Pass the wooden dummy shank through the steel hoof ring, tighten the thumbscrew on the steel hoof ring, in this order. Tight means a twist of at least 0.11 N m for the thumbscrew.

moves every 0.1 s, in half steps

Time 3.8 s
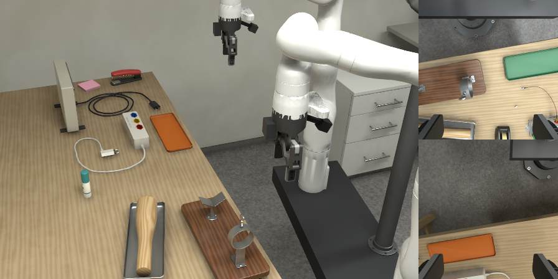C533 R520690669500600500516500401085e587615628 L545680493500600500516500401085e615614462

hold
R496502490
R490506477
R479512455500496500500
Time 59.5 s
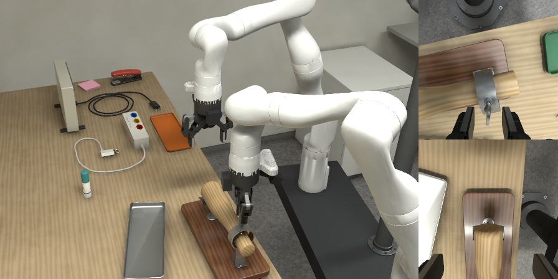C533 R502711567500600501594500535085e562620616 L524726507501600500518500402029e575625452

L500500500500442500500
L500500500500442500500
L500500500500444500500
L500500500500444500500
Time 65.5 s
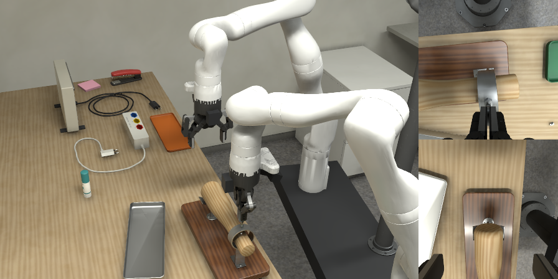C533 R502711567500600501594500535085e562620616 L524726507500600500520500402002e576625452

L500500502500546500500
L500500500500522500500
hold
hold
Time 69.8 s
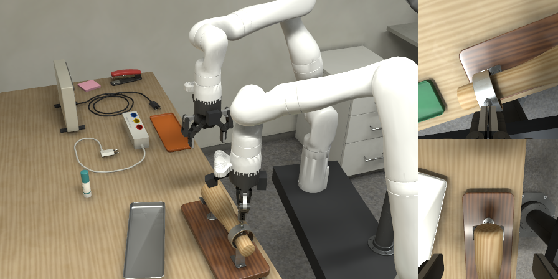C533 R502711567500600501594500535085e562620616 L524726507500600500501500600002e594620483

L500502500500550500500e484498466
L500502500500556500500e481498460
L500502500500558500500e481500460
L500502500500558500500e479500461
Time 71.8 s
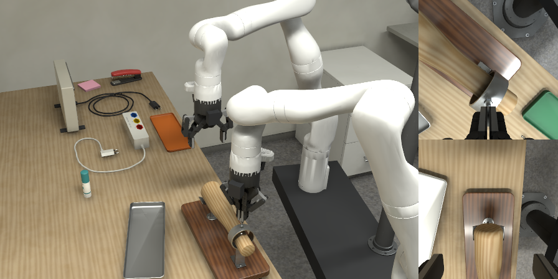C533 R502711567500600501594500535085e562620616 L524726507500600500583500444002e580623458

L498502500500554500500
L498502500500556500500
L498502500500556500500
L498502500500556500500
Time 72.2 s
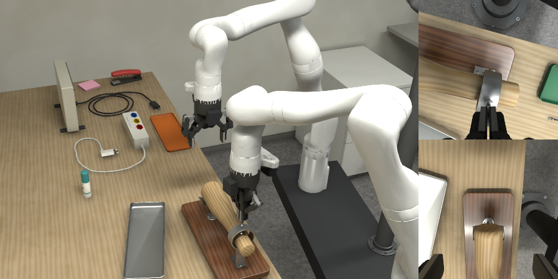C533 R502711567500600501594500535085e562620616 L524726507500600500551500414002e578624455

L498502500500558500500
L498502500500558500523
L498502500500556500500
L498502500500544500500
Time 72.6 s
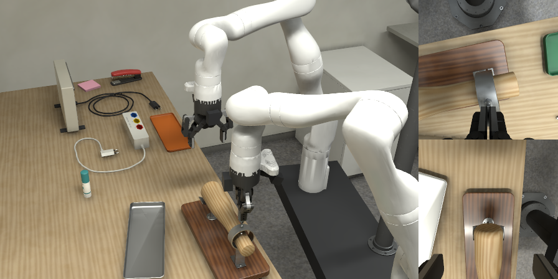C533 R502711567500600501594500535085e562620616 L524726507500600500514500401002e575626452

L498502500500522500500
L500500500
hold
hold
hold
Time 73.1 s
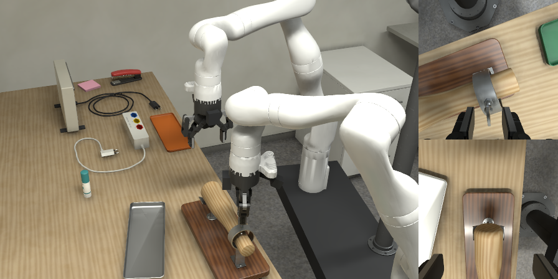C533 R502711567500600501594500535085e562620616 L524727507500600500499500400029e574626451

hold
L500500500500474500500
L500500500500450500500
L500500500500444500500
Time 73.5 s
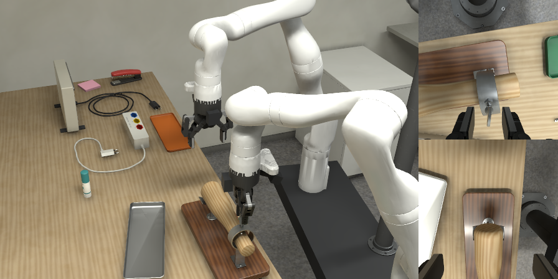C533 R502711567500600501594500535085e562620616 L524727507500600500524500403029e576625453

L500500500500442500500
L500500502502442500500
L500500500500444500500
L500500498500444500500
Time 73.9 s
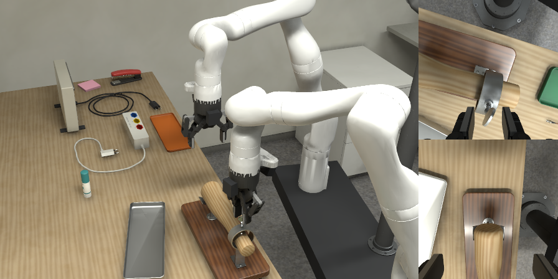C533 R502711567500600501594500535085e562620616 L524727508501600500564500423029e578624456

L500498500500444502500
L500500500500444500500
L500500500500446500500
L500500500500446500500
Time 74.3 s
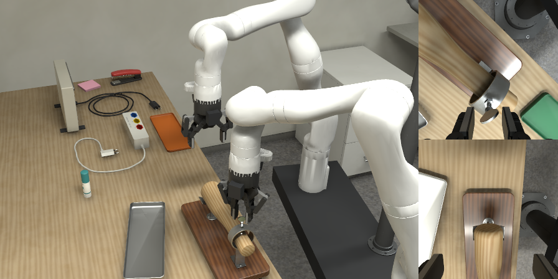C533 R502711567500600501594500535085e562620616 L524727507500600500590500457029e581623459

L502498502500446500500
L500500500500446500500
L500500498500446500500
L500500500500448500500
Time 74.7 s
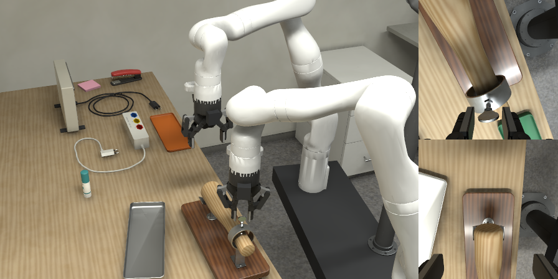C533 R502711567500600501594500535085e562620616 L524727507500600500600500493029e582622461

L500500500500446502500
L500500502500446502500
L500500500500446500500
L500500500500446500500
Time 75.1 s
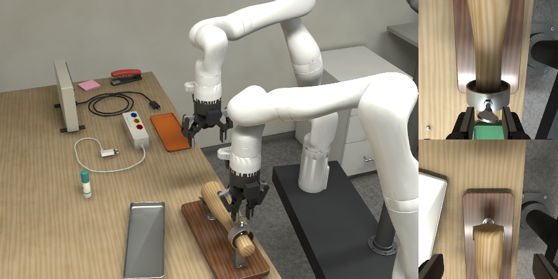C533 R502711567500600501594500535085e562620616 L524727507500600500591500541029e584621464

L500500500500446500500
L500500500500446500500e511496518
L500500498500446500500e519496531
L500500500500444500500e522494537
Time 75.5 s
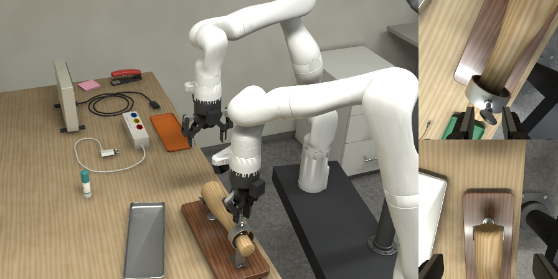C533 R502711567500600501594500535085e562620616 L524727507500600500566500575029e587620468

L500498500500444500500e523496539
L500500500500444500500e521498539
L500500500498444500500e519500540
L500500500498444500471e519500540
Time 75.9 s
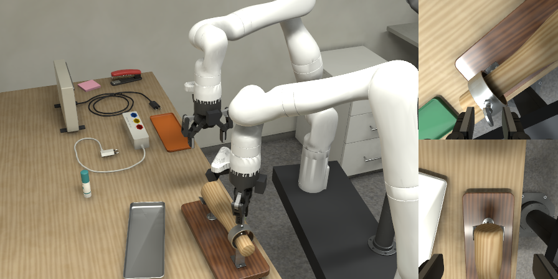C533 R502711567500600501594500535085e562620616 L524727507500600500527500596029e591620477

L500500500500444500500e519502540
L500500500500454500500e513502532
Le507502517
L500500500498496500500
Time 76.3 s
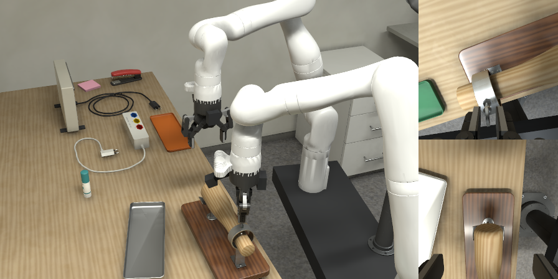C533 R502711567500600501594500535085e562620616 L524726508500600500501500600009e594620483

hold
hold
hold
hold
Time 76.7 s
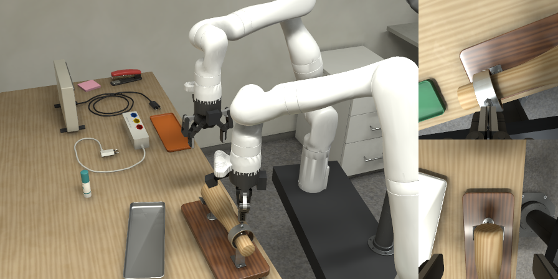C533 R502711567500600501594500535085e562620616 L524726507500600499501501600002e594620484

L500502500500526500500e493498481
L500502500502550500500e486496464
L500502500502556500500e483498458
L500502500502558500500e481498458
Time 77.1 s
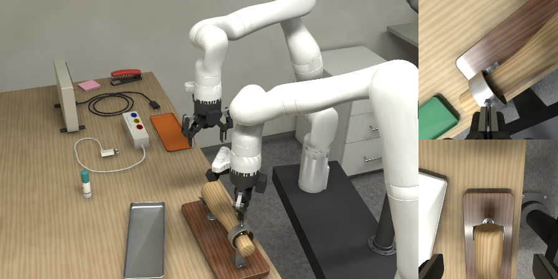C533 R502711567500600500594500535085e562620616 L524726507500600500535500594002e592620478

L500502500500558500500e481500460
L500502500500558500500e479502459
L500502500502558500500e477504459
L500502500502558498500e475506459
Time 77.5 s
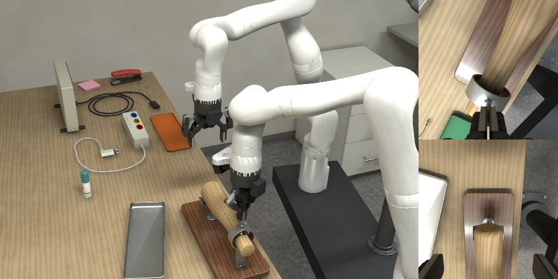C533 R502711567500600500594500535085e562620616 L524726507499600500572501569002e588620469

L500502500502558500500e478506465
L500502500500558500500
L500502500500556500500
L500500500500492500500
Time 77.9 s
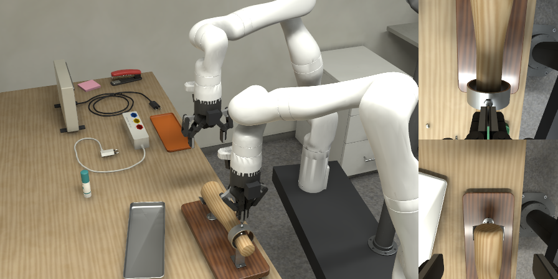C533 R502711567500600501594500535085e562620616 L524726507499600500592501538002e585621464

hold
hold
hold
hold
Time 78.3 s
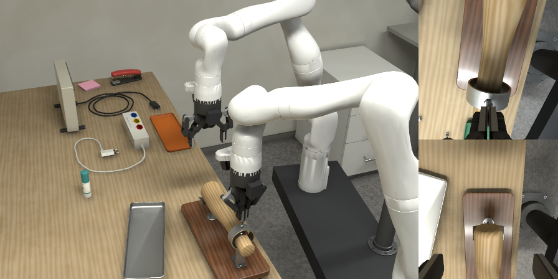C533 R502711567500600501594500535085e562620616 L524727507499600500587501549002e585621464

L500500500500522500500
L500500500500546500500
L500500500500554500500
L500500500500484500500
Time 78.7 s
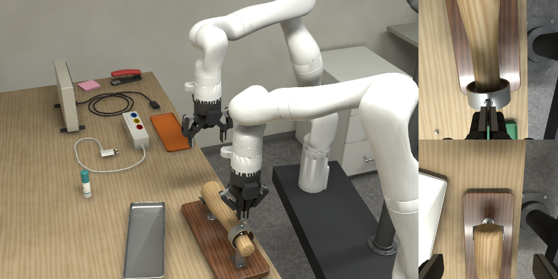C533 R502711567500600501594500535085e562620616 L524727507499600500597501526002e585621463

hold
hold
hold
hold
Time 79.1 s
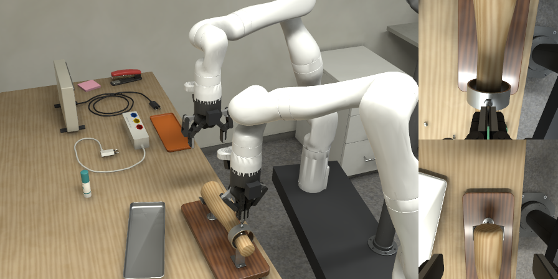C533 R502711567500600501594500535085e562620616 L524727507499600500591501541002e585621464

L500500500500506500500
L500500500500514500500
hold
hold
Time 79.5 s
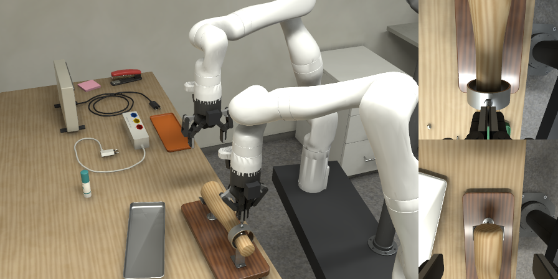C533 R502711567500600501594500535085e562620616 L524727507499600500593501536002e585621464

L500500500500504500534
hold
hold
hold
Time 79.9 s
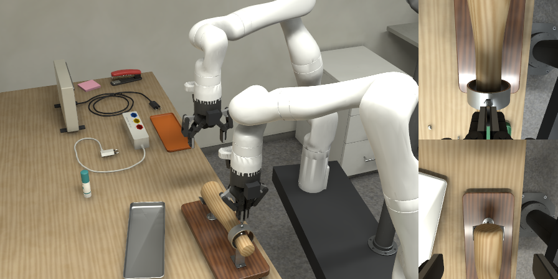C533 R502711567500600501594500535085e562620616 L524727507499600500594501535009e585621464

hold
hold
hold
hold
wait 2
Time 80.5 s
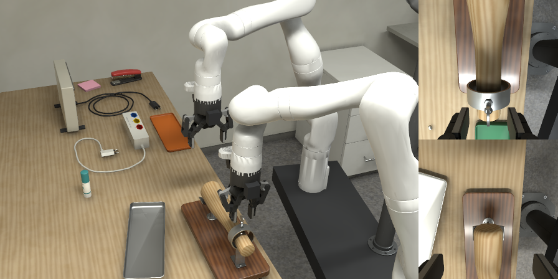C533 R502711567500600501594500535085e562620616 L524726507499600500594501534040e585621464

L500488500500500500530
L500472500
L500448500
L500432500
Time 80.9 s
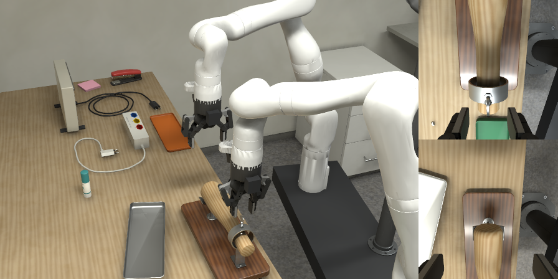C533 R502711567500600501594500535085e562620616 L524720507499600500594501534040e587620463

L500422500
L500428500
L500446500
L498464500
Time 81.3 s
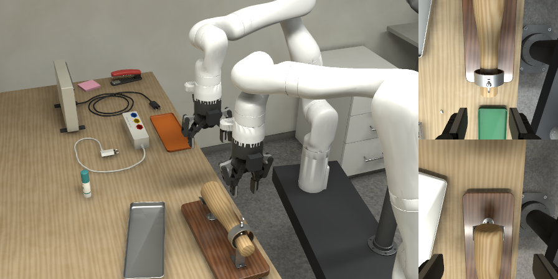C533 R502711567500600501594500535085e562620616 L524705507498600500594501534049e590619463

L498484500
hold
L500502500
hold
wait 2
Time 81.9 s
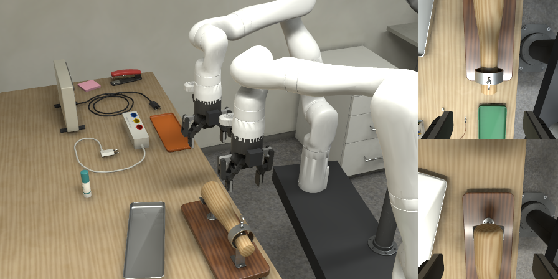C533 R502711567500600501594500535085e562620616 L524703507499600500594501534070e590619463

L500514500500500500460
L500532500500500500460
L500556500500498500460
L500574500
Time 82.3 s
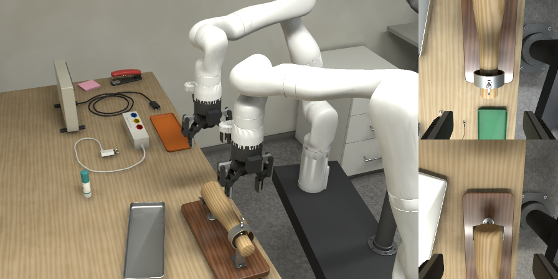C533 R502711567500600501594500535085e562620616 L524710507499600500594501535068e589620463

L500576500500500500461
L502564500500502500460
L502548500502502502460
L500532500502500502473
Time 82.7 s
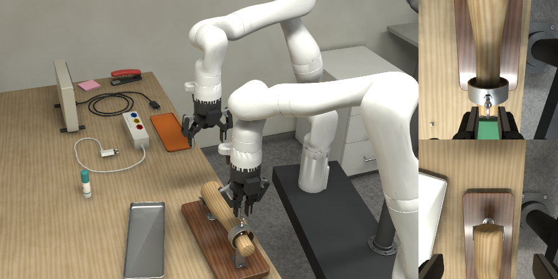C533 R502711567500600501594500535085e562620616 L524725507499600500594501534013e585621464

L500516500
hold
hold
hold
hold
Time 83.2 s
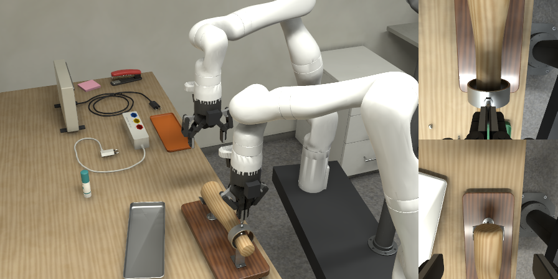C533 R502711567500600501594500535085e562620616 L524726507499600500594501535002e586621464

L500508500500524500500
L500508500500546500500
L500508500500556498500
L500508500500558498500
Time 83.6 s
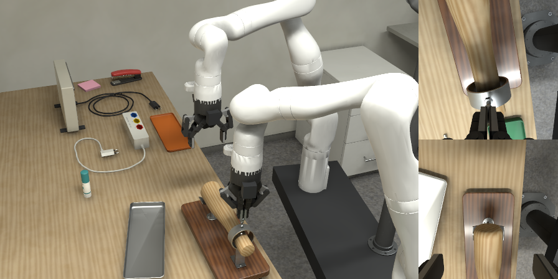C533 R502711567500600501594500535085e562620616 L524726507498600500600502508002e585621462

L500508500500556498500
L500508500500556498500
L500508502500554498500
L500506502500550500500
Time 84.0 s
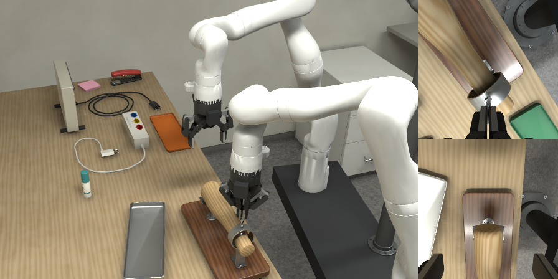C533 R502711567500600501594500535085e562620616 L524726507499600501595501469002e583622460

L500506502500542500500
L500506502500536498500
L500506502500526498500
L500506502500516500500
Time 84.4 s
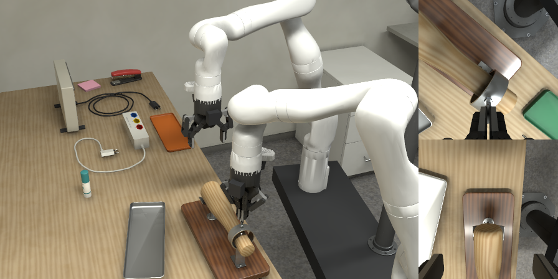C533 R502711567500600501594500535085e562620616 L524726507499600501585501447002e582622458

L500506502500512500500
L500506502500510498500
L500506502500510498500
L500506502500510500500
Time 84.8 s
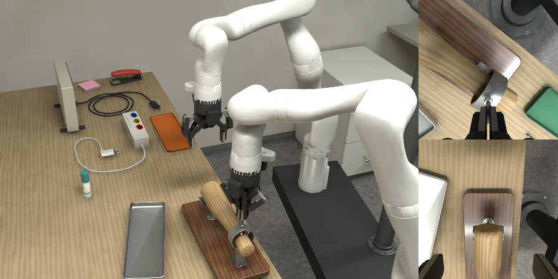C533 R502711567500600501594500535085e562620616 L524726507499600501582501443002e581622458

L500506502500508500500
hold
hold
hold
hold
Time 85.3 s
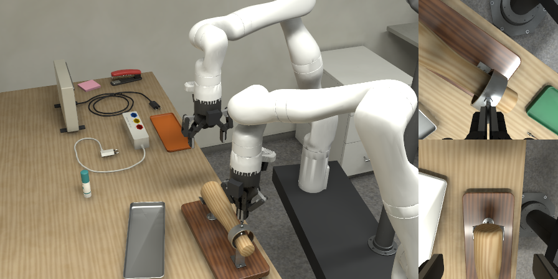C533 R502711567500600501594500535085e562620616 L524726507499600501581501442002e582622458

hold
hold
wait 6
L500500500500500500500
hold
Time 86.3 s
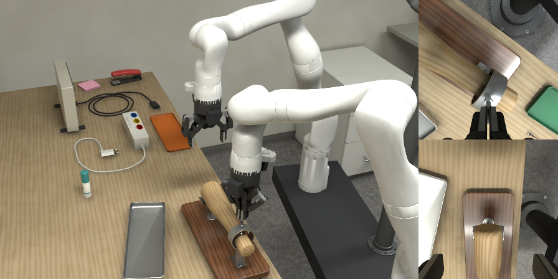C533 R502711567500600501594500535085e562620616 L524726507499600501581501442002e582622458

hold
hold
L500500500500502500534
hold
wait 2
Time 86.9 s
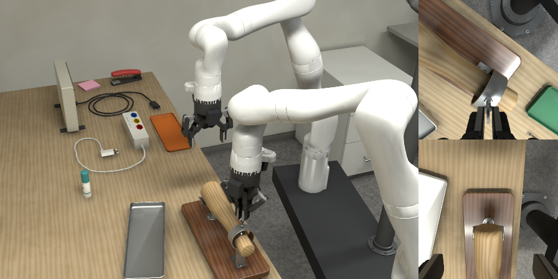C533 R502711567500600501594500535085e562620616 L524726507499600501581501442008e582622458

hold
hold
hold
hold
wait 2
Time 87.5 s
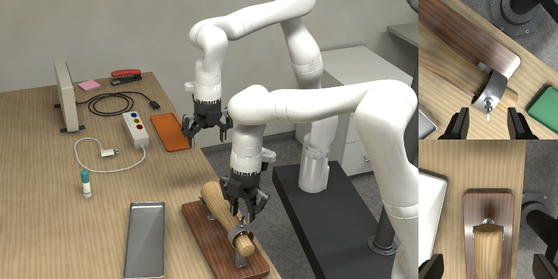C533 R502711567500600501594500535085e562620616 L524726507499600501581501441040e582622458

L500490500500502500530
L500478502
L500454502500502500500
L500434500
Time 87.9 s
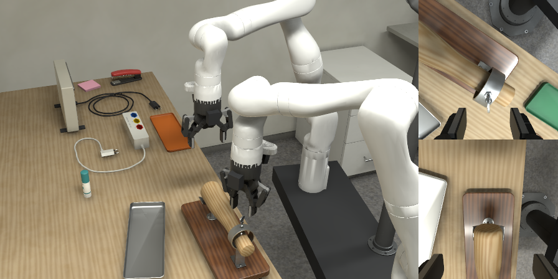C533 R502711567500600501594500535085e562620616 L524718508499600501580501440052e583622458

L498422498
L500428500
L500446500
L500466500
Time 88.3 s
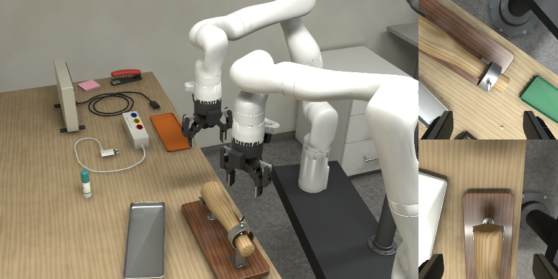C533 R502711567500600501594500535085e562620616 L524704507499600501580502440070e587620458

L498484500
hold
hold
hold
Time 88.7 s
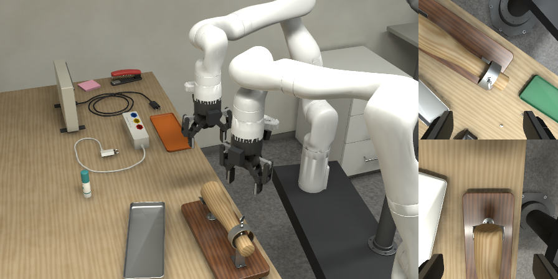C533 R502711567500600501594500535085e562620616 L524703507499600501580501440070e586621458

hold
hold
hold
hold
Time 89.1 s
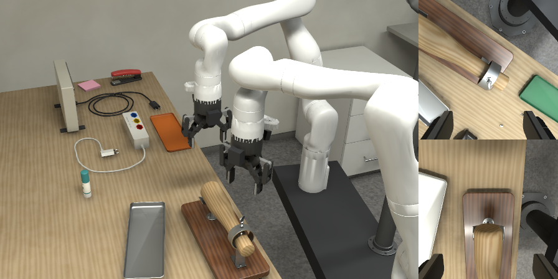C533 R502711567500600501594500535085e562620616 L524703507499600501580501440070e586621458

hold
hold
hold
hold
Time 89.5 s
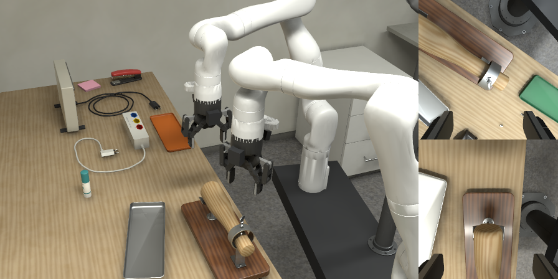C533 R502711567500600501594500535085e562620616 L524703507499600501580501440070e586621458

done
